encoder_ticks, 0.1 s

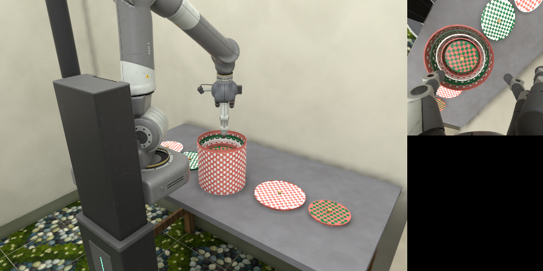R joints 55 -4 48 130 -3 55 -66, 445 -8 265, 11 9 -99, 80 58 14, 134, tips 0 -80 176, 30 124 157, 0 77 178, -30 122 160. Torso joints 774. Base. Camera -487 -698 718, 69 60 -41, 64 -77 -3
2678,2002,2598,3530,2019,2679,1301,134,0,-80,176,30,124,157,0,77,178,-30,122,160,774,0,0,2048

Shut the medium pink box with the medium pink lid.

2700,2023,2558,3501,1981,2711,1265,118,0,-73,176,30,124,157,0,66,178,-30,125,157,774,0,0,2048
